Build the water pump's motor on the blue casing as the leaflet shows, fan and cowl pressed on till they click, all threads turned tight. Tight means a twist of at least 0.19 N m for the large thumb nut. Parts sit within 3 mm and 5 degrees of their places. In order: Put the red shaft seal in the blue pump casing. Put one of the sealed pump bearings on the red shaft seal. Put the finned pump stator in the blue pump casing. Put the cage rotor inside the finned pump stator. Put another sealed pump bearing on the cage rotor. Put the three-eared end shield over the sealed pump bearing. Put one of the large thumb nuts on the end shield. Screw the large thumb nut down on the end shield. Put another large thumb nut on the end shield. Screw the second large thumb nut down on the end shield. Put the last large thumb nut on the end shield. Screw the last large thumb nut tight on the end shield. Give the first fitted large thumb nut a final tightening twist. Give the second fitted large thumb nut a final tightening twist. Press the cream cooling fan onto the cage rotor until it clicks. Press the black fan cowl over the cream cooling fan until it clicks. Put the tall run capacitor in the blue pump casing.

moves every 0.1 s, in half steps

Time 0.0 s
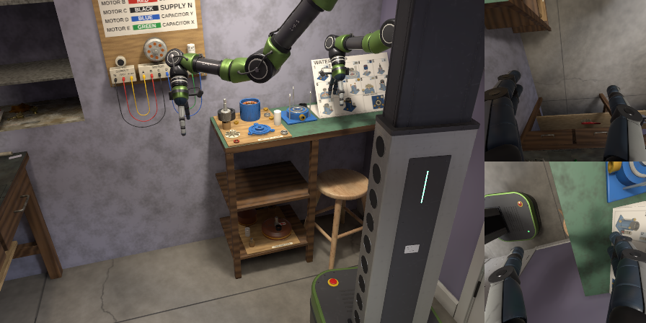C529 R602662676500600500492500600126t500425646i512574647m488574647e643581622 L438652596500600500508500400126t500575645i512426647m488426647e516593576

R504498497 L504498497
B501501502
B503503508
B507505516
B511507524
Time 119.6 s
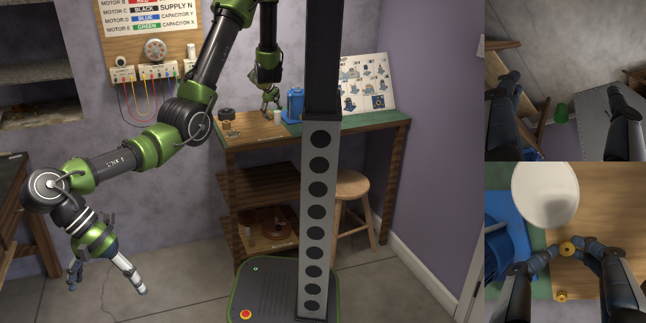C529 R530698712500600500406500467016t500483645i512517646m488517646e522613626 L425652394500600500598500481126t500575645i512426647m488426647e464593462

R502474502
R504446501
R509414506
R516394509
R527382517
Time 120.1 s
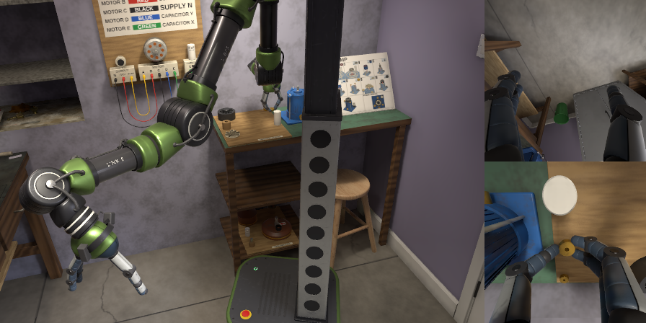C529 R531684713500600500406500467016t500483645i512517646m488517646e522613623 L425652394500600500598500481126t500575645i512426647m488426647e464593462

R539380528
R552386540498502500500
R566396549
R577410557500504500500
R587422564500504500500
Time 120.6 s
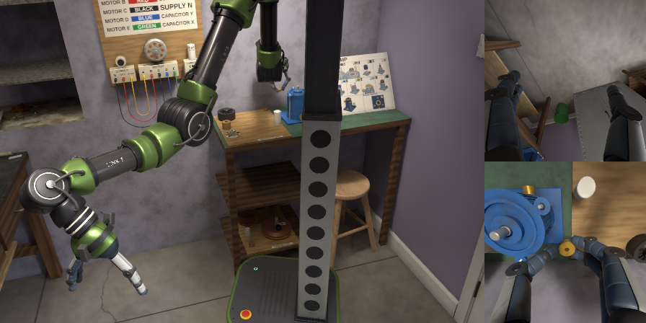C529 R543662722500600500405500468016t500484645i512517646m488517646e523612629 L425652394500600500598500481126t500575645i512426647m488426647e464593462

R591438567
R591454567
R580470559500502500500
R563482546
R541490527
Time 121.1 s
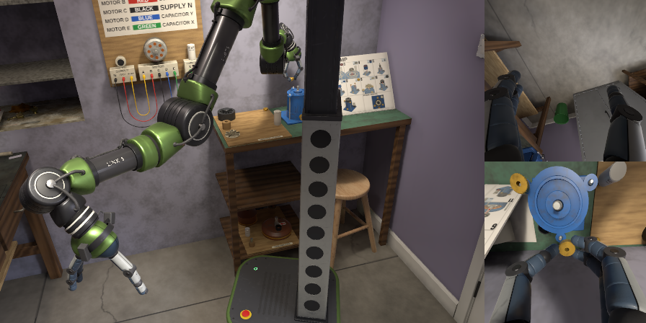C529 R558654734499600500405499470016t500484645i512517646m488517646e527609644 L425652394500600500598500481126t500575645i512426647m488426647e464593462

hold
R509498505
hold
hold
hold
R502522502
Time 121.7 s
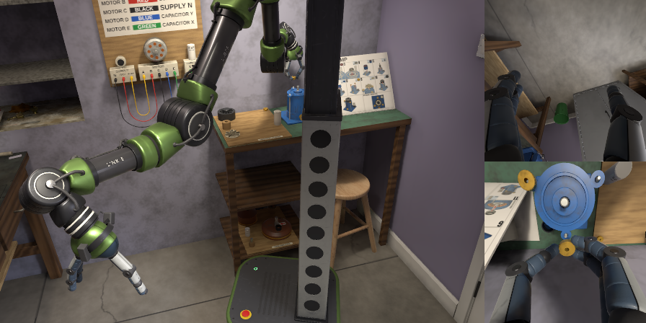C529 R560654735500600500405500470016t500484645i512517646m488517646e528608646 L425652394500600500598500481126t500575645i512426647m488426647e464593462

R504540501
R504548501
R504542501
R504534499
R502528500
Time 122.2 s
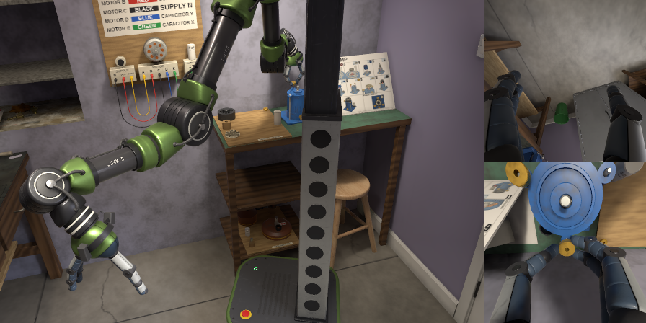C529 R560662735500600500405500470016t500484645i512517646m488517646e528608646 L425652394500600500598500481126t500575645i512426647m488426647e464593462

hold
hold
hold
hold
Rt500505499i500495499m500495499
Rt500502500i500498500m500498500
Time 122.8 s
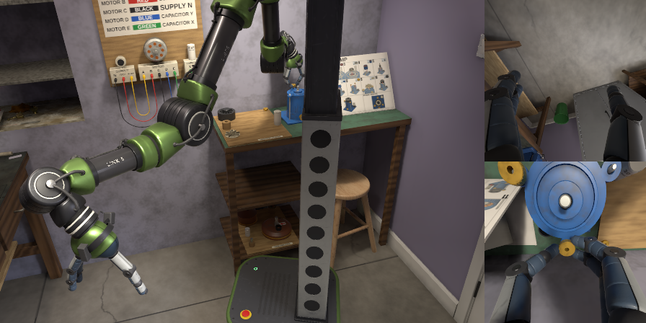C529 R560664735500600500405500470016t500483645i512517646m488517646e528608645 L425652394500600500598500481126t500575645i512426647m488426647e464593462

Rt500499500i500501500m500501500
Rt500498500i500502500m500502500
Rt500497499i500504499m500504499
Rt500497500i500504500
Rt500498500i500503500m500503500
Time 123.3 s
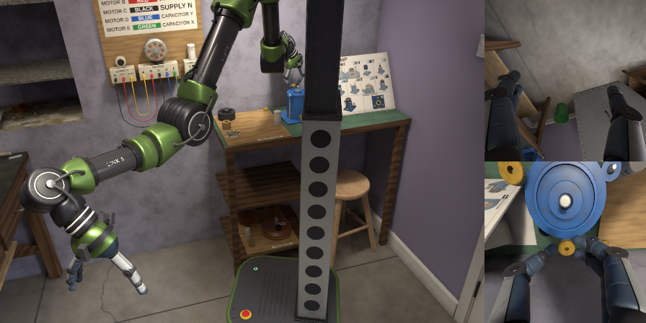C529 R560664735500600500405500470023t500480645i512520646m488520646e528608645 L425652394500600500598500481126t500575645i512426647m488426647e464593462

Rt500497500
R504502501
R512502510t500498500m500501500
R518502521
R514500532m500501500
